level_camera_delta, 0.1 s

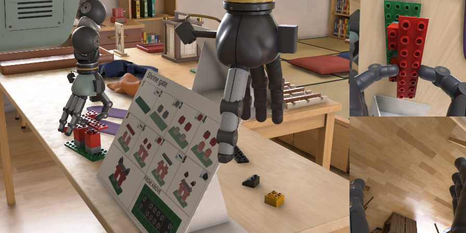R 88 221 602, 1 100 0, 42 0 91, 126, tips 0 -75 145, 23 74 147, 0 74 147, -23 74 147. L -240 475 1343, 0 100 -1, 77 1 64, 25, tips 0 23 130, 23 -81 144, 0 -19 130, -23 -84 143. Base. Camera 1336, 0 32 95, 100 1 0

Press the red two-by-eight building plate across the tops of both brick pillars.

R500500500 L496502497501500499485t500487493i500500500m500519490r500496497 B500500500
